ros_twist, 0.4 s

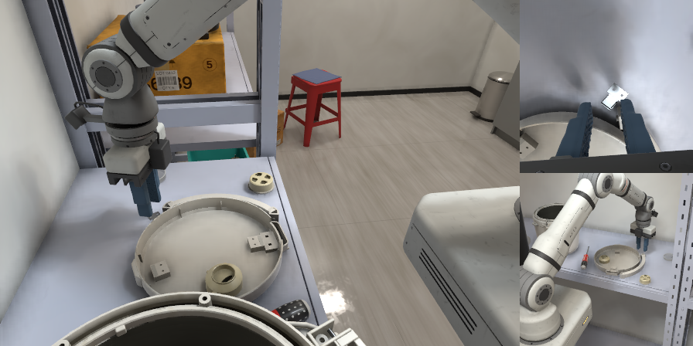R 225 627 43, 0 0 -100, 96 -26 0, 27. Camera -240 512 408, 82 -12 -57, -14 -99 1

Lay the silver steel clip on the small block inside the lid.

twist: {linear: {x: 0.005, y: -0.002, z: -0.066}, angular: {x: 0.00, y: 0.00, z: 0.01}}
gripper: {position: 0.027}
